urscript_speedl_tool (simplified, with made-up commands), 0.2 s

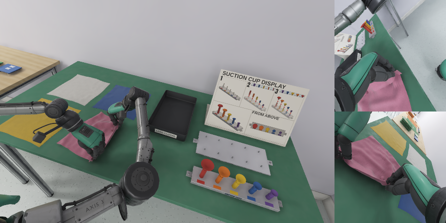R -172 581 529, 0 100 0, -96 0 28, 0, tips 15 36 126, 22 51 126, 3 51 126, -13 47 122, -27 49 109. L -223 580 357, 0 100 1, -96 0 28, 0, tips 16 -42 125, 23 -54 126, 4 -50 126, -12 -47 122, -28 -49 109. Base. Camera 619, 8 67 74, 99 -11 0

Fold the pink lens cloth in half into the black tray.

right: speedl(in_tool([0.002, -0.024, 0.030, 0.00, 0.00, 0.00]), a=5)
right: rq_move(255)
right: set_thumb([0.000, 0.000, 0.000])
right: set_index([0.000, 0.000, 0.000])
right: set_middle([0.000, 0.000, 0.000])
right: set_ring([0.000, 0.000, 0.000])
right: set_little([0.000, 0.000, 0.000])
left: speedl(in_tool([-0.001, -0.024, 0.031, 0.00, 0.00, 0.00]), a=5)
left: rq_move(255)
left: set_thumb([0.000, 0.000, 0.000])
left: set_index([0.000, 0.000, 0.000])
left: set_middle([0.000, 0.000, 0.000])
left: set_ring([0.000, 0.000, 0.000])
left: set_little([0.000, 0.000, 0.000])
set_base([0.000, 0.000, 0.00])
